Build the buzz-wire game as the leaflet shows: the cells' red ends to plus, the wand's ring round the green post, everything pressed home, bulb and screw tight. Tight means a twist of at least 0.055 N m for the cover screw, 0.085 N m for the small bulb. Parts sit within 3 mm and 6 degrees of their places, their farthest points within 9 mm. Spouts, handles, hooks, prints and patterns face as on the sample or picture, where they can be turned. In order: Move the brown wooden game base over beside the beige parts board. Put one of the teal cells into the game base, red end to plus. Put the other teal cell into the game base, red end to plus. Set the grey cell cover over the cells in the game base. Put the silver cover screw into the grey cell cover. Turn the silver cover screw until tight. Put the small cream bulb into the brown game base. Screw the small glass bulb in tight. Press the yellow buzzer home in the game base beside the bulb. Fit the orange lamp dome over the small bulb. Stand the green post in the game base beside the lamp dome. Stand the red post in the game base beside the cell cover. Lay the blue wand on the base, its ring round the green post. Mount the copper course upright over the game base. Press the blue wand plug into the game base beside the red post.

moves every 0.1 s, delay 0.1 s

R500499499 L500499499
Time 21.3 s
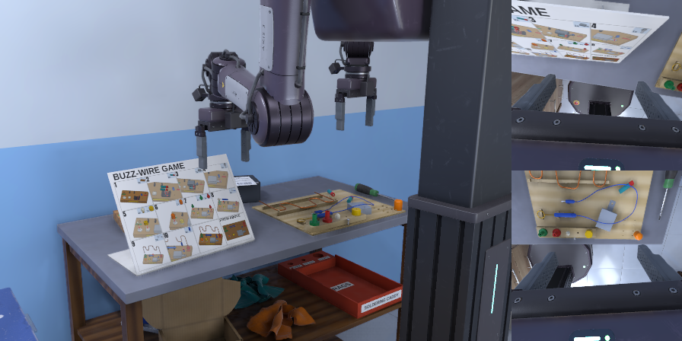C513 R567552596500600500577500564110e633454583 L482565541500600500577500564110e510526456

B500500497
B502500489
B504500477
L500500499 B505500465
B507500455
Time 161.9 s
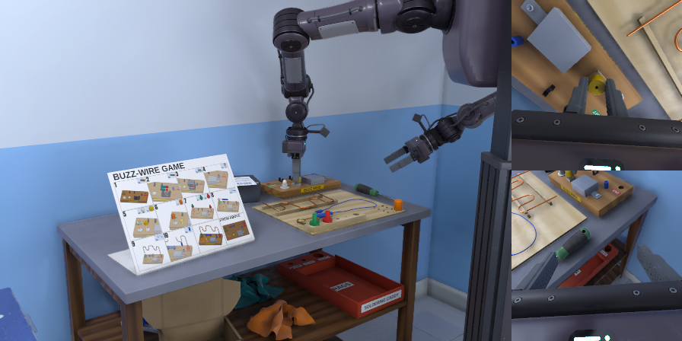C513 R608593662416554507509500600110e719511625 L533602652501600500481500402023e523489593

L501509498
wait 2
L501511498
L501512498
L501513498
hold
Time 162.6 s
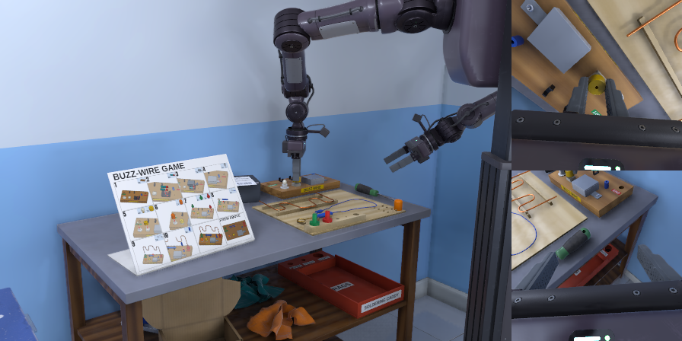C513 R608593662416554507509500600110e719511625 L533602652501600500482500402023e523489593

L501514498
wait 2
L501510497
L501507497
L501504498
L501502498
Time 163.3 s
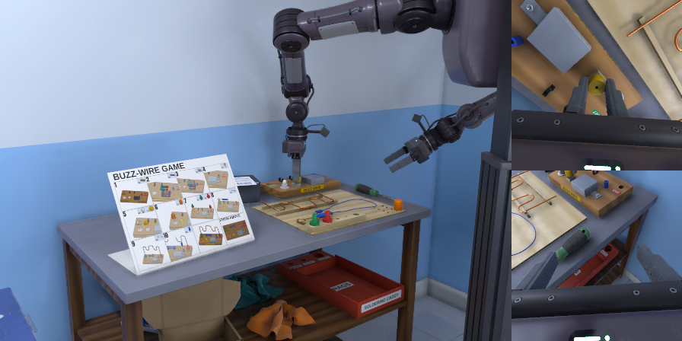C513 R607594662416554507509500600110e719511625 L533602652501600499481500402023e523489593

hold
L501501498
hold
hold
L501499498
L501497498
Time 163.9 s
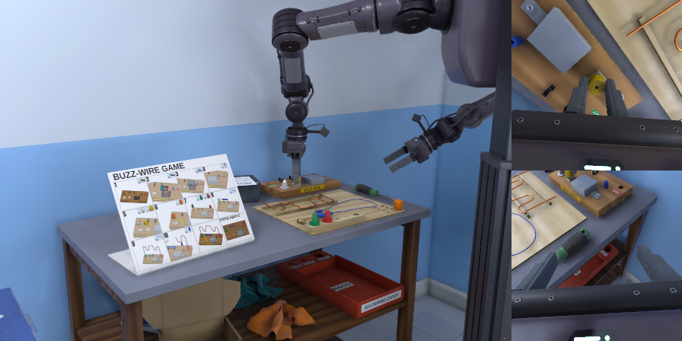C513 R607593662416555507509500600110e719511625 L533602652501600500481500402023e523489592

L501497498500497500500
L500498499500492500500
hold
L501501499500498500500
L501502499
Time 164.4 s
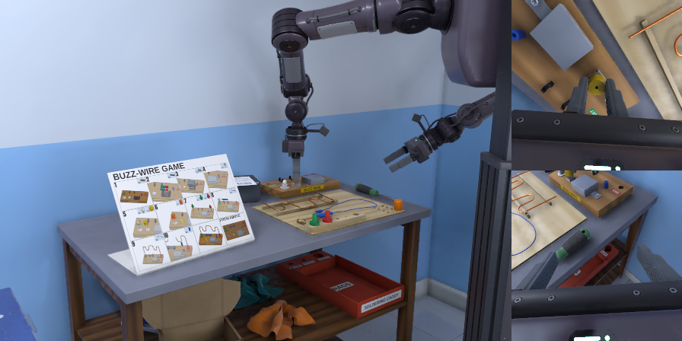C513 R607593662416554507509500600110e720511625 L532602652501600500488500401023e522488592

L501503499
L501505499
L501507499
hold
hold
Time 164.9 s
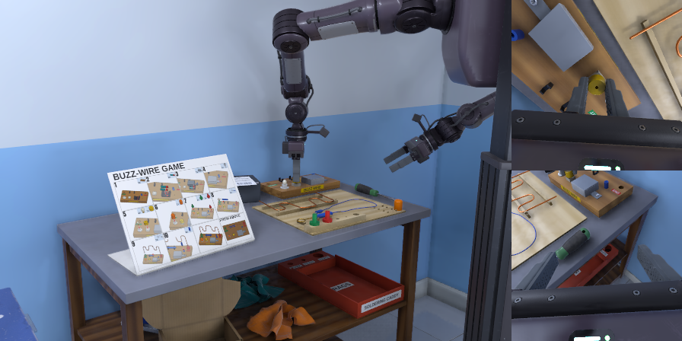C513 R607593662416554507509500600110e719511625 L532603652501600500488500401023e523489593

hold
hold
L501505499
L501508499
L501510499
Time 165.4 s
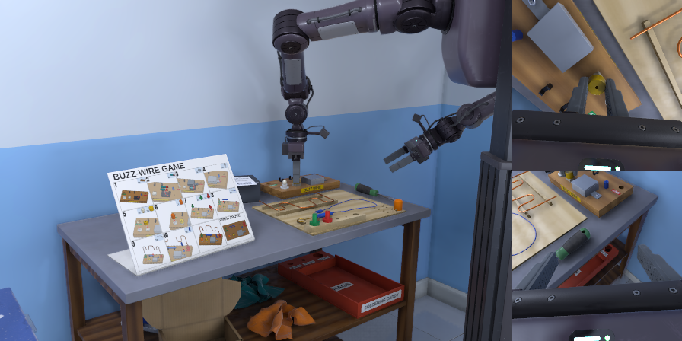C513 R607593662416554507509500600110e719511625 L532604652501600500488500401023e523489593

L501513499
hold
hold
L500508498
L500503498
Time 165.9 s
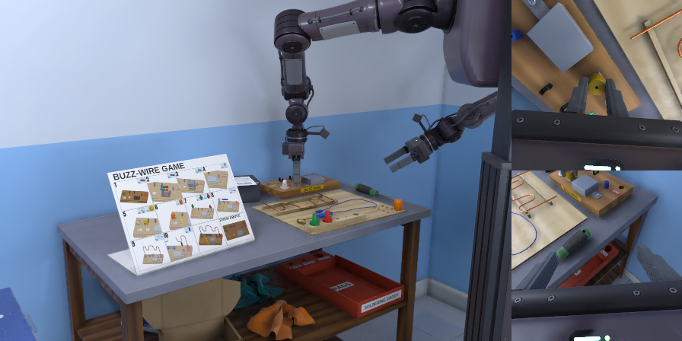C513 R608593662416554507509500600110e719511625 L532604652501600500488500401023e523490593

L501501498
L501499499500500500511
hold
hold
hold
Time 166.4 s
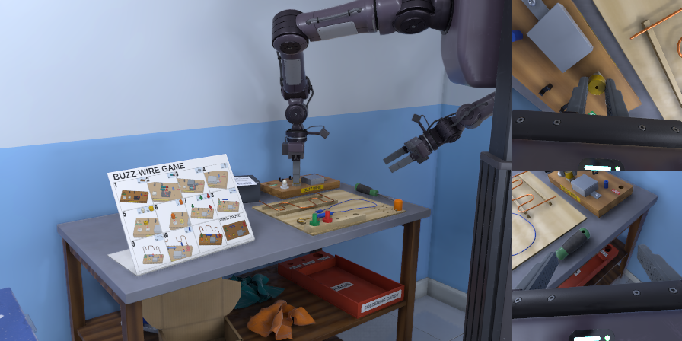C513 R607593662416555507509500600110e719511625 L532604652501600500488500401023e523489593

hold
hold
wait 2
L500493499
L502486497500499500500
L513481491500497500500
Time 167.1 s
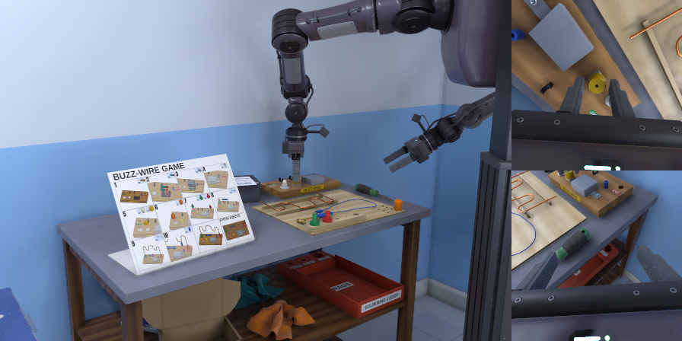C513 R607593662416555507509500600110e719511625 L532602652501600500488500401034e522489592

L525479483500494500500
L536478475500492500500
L544479470500491500500
L548483467500490500500
L549488466500489500500
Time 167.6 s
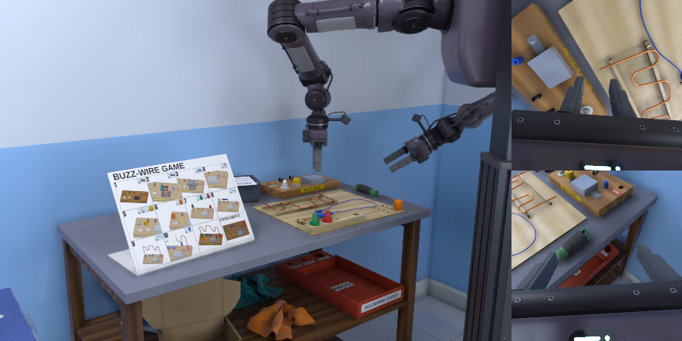C513 R607593662416554507509500600110e720511625 L550591640501600500502500400034e520483585

L550494466500490500500
L550498466499490500500
L550503466499490500500e505513516
L550507466500490500500e508516522
L549512468500490500500
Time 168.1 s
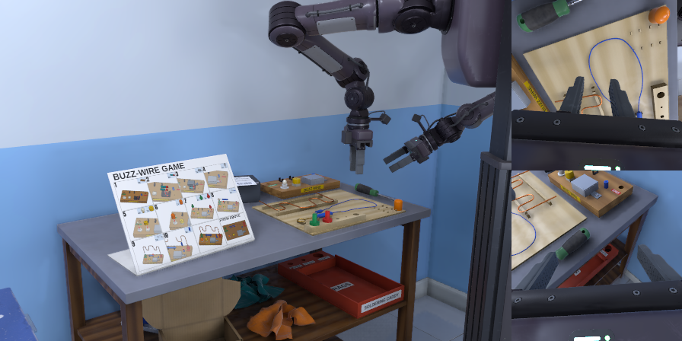C513 R607593662416555507509500600110e719511625 L577590621500600500521500402034e520485586

L547516468500490500500
L541519471500490500500
L535520476500492500500
L525517483500494500500
L515511489500496500500
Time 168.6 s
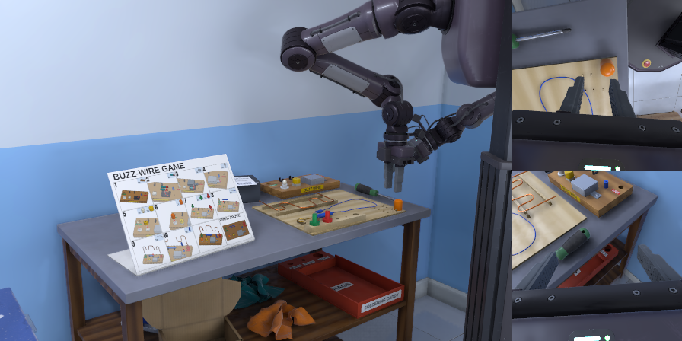C513 R607593662416555507509500600110e719511625 L599599607500600500538500407034e529500600

L507505494
hold
L501500499
hold
L501501499
L500507499
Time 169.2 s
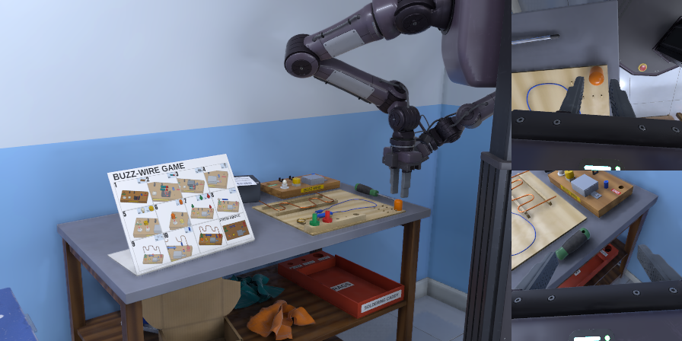C513 R607593662416555507509500600110e719511625 L602602605500600500540500408034e531505601

L500513499
L500515499
L500514500
L501510499
L501506499
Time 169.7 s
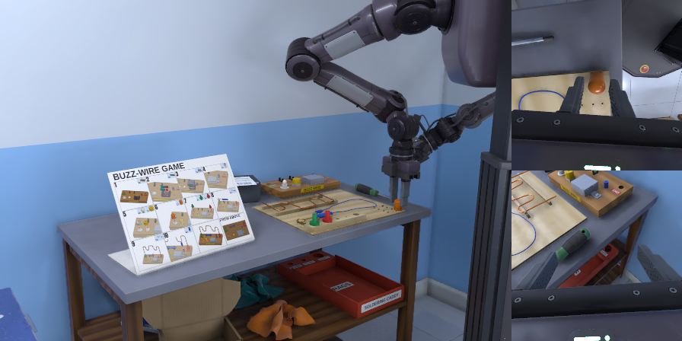C513 R607593662416555507509500600110e719511625 L602609605500600500540500408034e532507601

hold
hold
hold
L500500499500500500482
hold
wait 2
